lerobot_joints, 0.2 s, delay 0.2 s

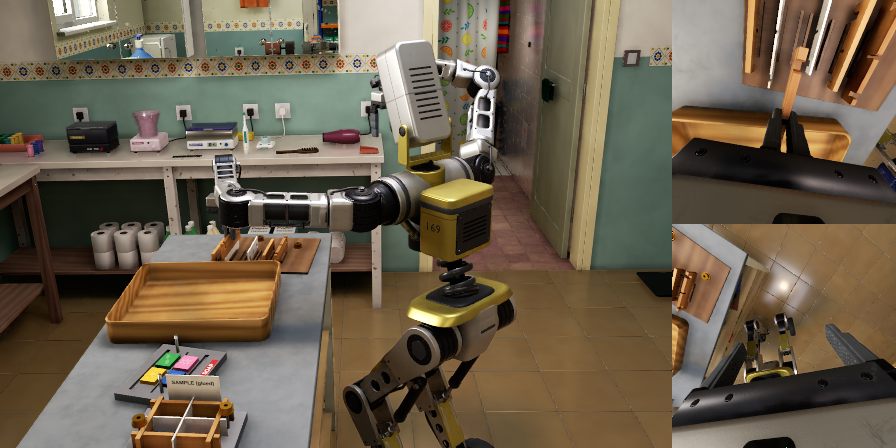R joints 155 38 -121 96 -41 101 -131, 356 -190 364, 0 0 -100, 0 -100 0, 110. L joints 95 54 -88 85 -88 96 -19, 496 322 120, 0 0 -100, -76 -64 -1, 8. Torso joints 308. Base. Camera -1089 1286 831, 71 -61 -35, -66 -75 -3
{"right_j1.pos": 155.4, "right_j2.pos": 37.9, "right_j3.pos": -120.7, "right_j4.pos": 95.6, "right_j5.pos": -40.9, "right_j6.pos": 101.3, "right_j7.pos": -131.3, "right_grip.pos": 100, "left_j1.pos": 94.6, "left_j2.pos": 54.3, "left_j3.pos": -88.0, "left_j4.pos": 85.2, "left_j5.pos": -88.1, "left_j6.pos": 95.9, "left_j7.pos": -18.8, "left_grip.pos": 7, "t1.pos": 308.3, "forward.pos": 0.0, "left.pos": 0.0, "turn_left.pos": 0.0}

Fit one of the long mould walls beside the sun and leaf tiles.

{"right_j1.pos": 155.4, "right_j2.pos": 37.9, "right_j3.pos": -120.7, "right_j4.pos": 95.7, "right_j5.pos": -40.9, "right_j6.pos": 101.3, "right_j7.pos": -131.3, "right_grip.pos": 100, "left_j1.pos": 94.3, "left_j2.pos": 70.8, "left_j3.pos": -86.6, "left_j4.pos": 94.4, "left_j5.pos": -88.2, "left_j6.pos": 97.2, "left_j7.pos": -27.5, "left_grip.pos": 6, "t1.pos": 308.4, "forward.pos": 0.0, "left.pos": -0.1, "turn_left.pos": 0.0}
